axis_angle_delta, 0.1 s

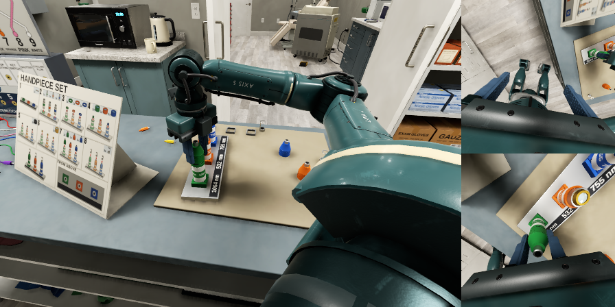R 437 -313 126, 0 0 -100, 6 -100 0, 35. L 352 7 401, 0 0 -100, 0 -100 0, 110. Base. Head -47 38. Camera 88 -63 458, 54 -58 -62, -73 -68 0

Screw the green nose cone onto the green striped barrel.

right position: 0.0 0.0 -0.1; rotation: 0.00 0.00 -1.00 28.0; gripper: 2.5
left position: 0.0 0.0 0.0
base: 0.0 0.0 0.0
